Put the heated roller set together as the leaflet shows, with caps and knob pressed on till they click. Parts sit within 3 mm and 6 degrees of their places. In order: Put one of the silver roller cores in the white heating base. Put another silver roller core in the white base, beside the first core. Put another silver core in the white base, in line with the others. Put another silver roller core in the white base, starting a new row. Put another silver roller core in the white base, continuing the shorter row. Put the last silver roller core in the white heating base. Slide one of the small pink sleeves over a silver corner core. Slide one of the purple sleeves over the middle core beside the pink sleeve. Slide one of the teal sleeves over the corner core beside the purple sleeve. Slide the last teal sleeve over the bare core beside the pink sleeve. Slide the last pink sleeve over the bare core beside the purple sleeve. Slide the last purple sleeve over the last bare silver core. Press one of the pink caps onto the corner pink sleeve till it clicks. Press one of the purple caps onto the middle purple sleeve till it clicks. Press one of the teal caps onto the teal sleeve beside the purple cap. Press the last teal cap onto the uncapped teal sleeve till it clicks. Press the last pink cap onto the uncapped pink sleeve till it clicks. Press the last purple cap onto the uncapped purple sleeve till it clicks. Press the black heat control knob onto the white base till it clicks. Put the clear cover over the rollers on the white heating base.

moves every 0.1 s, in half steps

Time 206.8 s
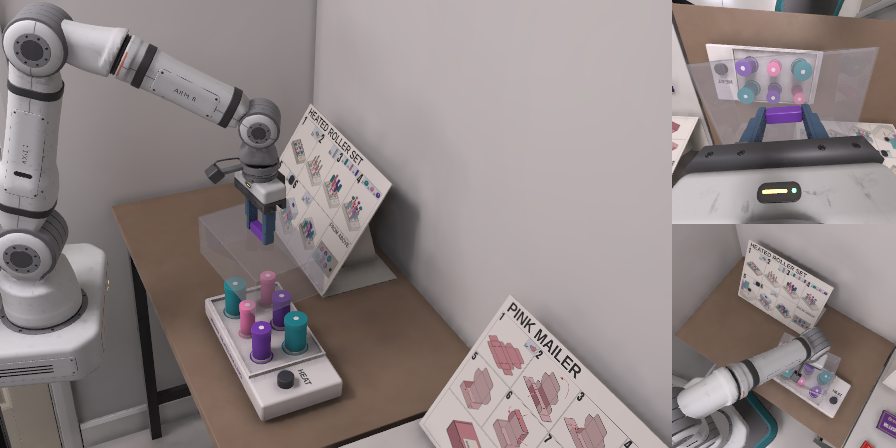C534 R474707546500600501446500584049e388614544

R511570466499522502500
R506592482499512502500
R502596494500504500500
R500570500
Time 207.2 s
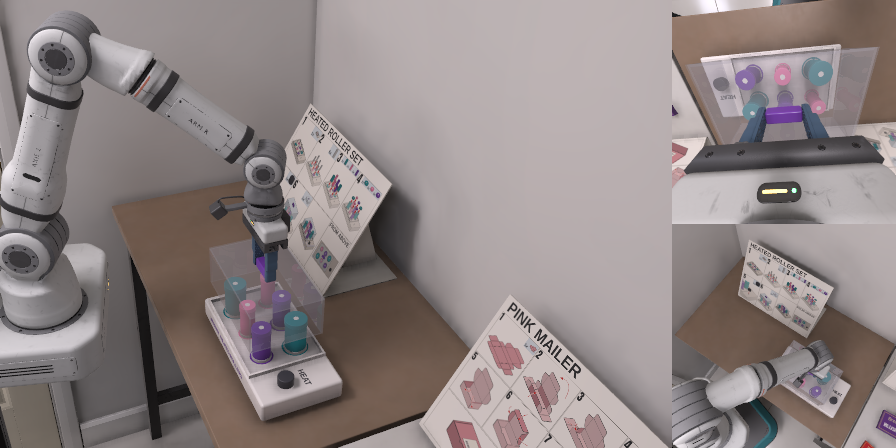C534 R476726541500600500456500590049e398616543

R497540500
R497520500
R499510502
R500504500
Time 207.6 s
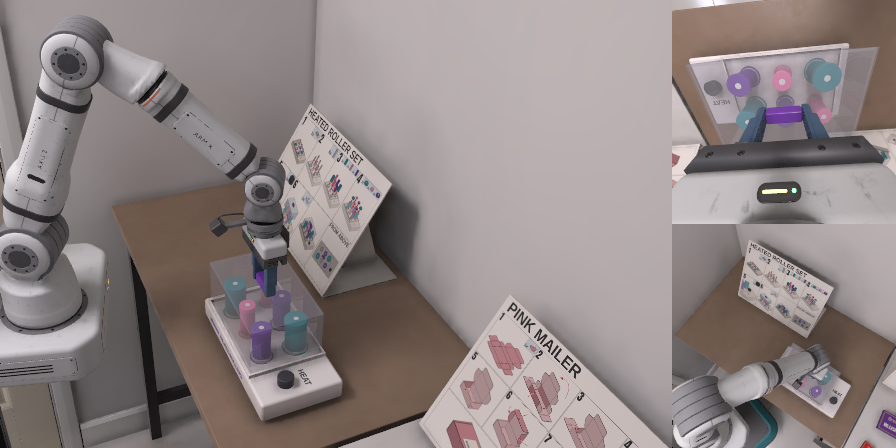C534 R476732542500600500456500590049e401618543

R500502500
hold
hold
hold
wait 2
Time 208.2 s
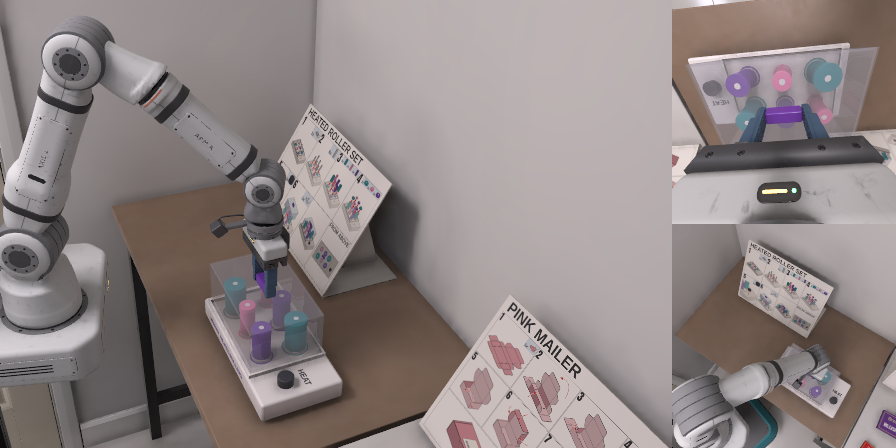C534 R476733542500600500456500590049e402618543

R498504499502500494500
R498510499503500490500
R496512499
R497510500501500498500
